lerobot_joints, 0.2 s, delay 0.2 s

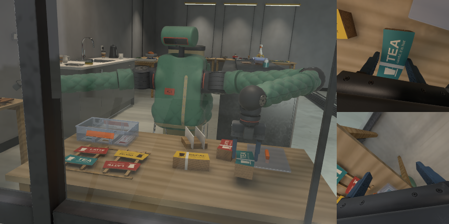R joints 77 63 -60 99 87 -108 66, 762 -478 933, 0 0 -100, -54 -84 0, 110. L joints 108 54 -107 94 -80 86 -143, 829 381 886, 0 -1 -100, 2 100 -1, 64. Torso joints 485. Base. Camera 1797 309 1271, -95 -21 -25, -22 97 4
{"right_j1.pos": 76.8, "right_j2.pos": 63.4, "right_j3.pos": -60.2, "right_j4.pos": 99.3, "right_j5.pos": 86.8, "right_j6.pos": -108.3, "right_j7.pos": 66.3, "right_grip.pos": 100, "left_j1.pos": 107.5, "left_j2.pos": 54.1, "left_j3.pos": -107.4, "left_j4.pos": 93.9, "left_j5.pos": -80.0, "left_j6.pos": 85.5, "left_j7.pos": -143.2, "left_grip.pos": 58, "t1.pos": 484.7, "forward.pos": 0.0, "left.pos": 0.0, "turn_left.pos": 0.0}

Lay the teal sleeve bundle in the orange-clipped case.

{"right_j1.pos": 76.8, "right_j2.pos": 63.4, "right_j3.pos": -60.2, "right_j4.pos": 99.3, "right_j5.pos": 86.8, "right_j6.pos": -108.3, "right_j7.pos": 66.3, "right_grip.pos": 100, "left_j1.pos": 109.9, "left_j2.pos": 49.4, "left_j3.pos": -106.2, "left_j4.pos": 100.6, "left_j5.pos": -76.8, "left_j6.pos": 85.4, "left_j7.pos": -131.6, "left_grip.pos": 54, "t1.pos": 484.1, "forward.pos": 0.0, "left.pos": 0.0, "turn_left.pos": 0.0}
